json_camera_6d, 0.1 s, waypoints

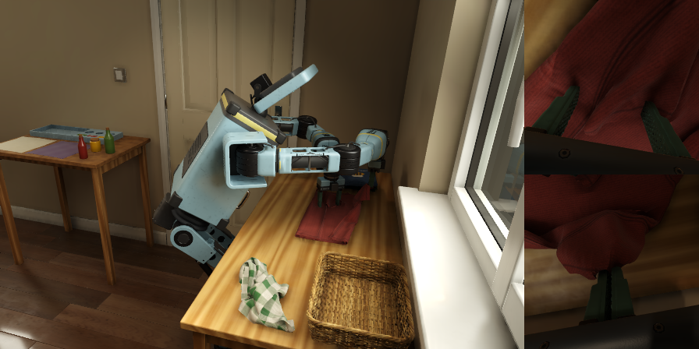R 471 41 1635, -3 93 36, 25 -34 91, 3. L 294 127 1670, -2 93 37, 97 -7 24, 74. Base. Camera 1508, 3 -93 -37
{"right": {"position": [0.471, 0.041, 1.635], "rotation": [-0.969, -0.118, 0.219, 0.247, -0.341, 0.907], "gripper": 0.003}, "left": {"position": [0.294, 0.127, 1.670], "rotation": [-0.247, -0.368, 0.897, 0.969, -0.070, 0.238], "gripper": 0.074}, "base": [0.000, 0.000, 0.000]}

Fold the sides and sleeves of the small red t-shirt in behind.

{"right": {"position": [0.472, 0.041, 1.634], "rotation": [-0.969, -0.120, 0.216, 0.245, -0.344, 0.906], "gripper": 0.000}, "left": {"position": [0.294, 0.129, 1.671], "rotation": [-0.250, -0.367, 0.896, 0.968, -0.062, 0.245], "gripper": 0.079}, "base": [0.000, 0.000, 0.000]}
